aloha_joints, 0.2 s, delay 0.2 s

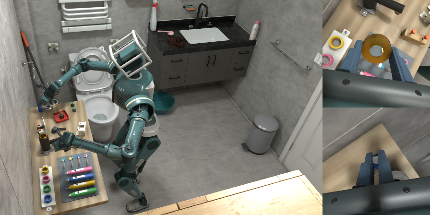R joints 71 44 -79 91 -140 75 73, 617 -274 63, 57 -23 -79, -37 -93 0, 9. L joints 82 65 -73 94 113 -74 136, 506 265 187, 19 -57 -80, -94 -33 1, 46. Torso joints 410. Base. Camera 467 1479 1492, -30 -70 -65, -94 33 9
[1.434, 1.138, -1.267, 1.634, 1.972, -1.292, 2.371, 0.42, 1.247, 0.763, -1.383, 1.587, -2.435, 1.309, 1.277, 0.08, 0.410, 0.000, 0.000, 0.000]

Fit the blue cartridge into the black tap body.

[1.434, 1.139, -1.266, 1.634, 1.972, -1.291, 2.371, 0.33, 1.267, 0.767, -1.372, 1.599, -2.417, 1.333, 1.265, 0.00, 0.410, 0.000, 0.000, 0.000]
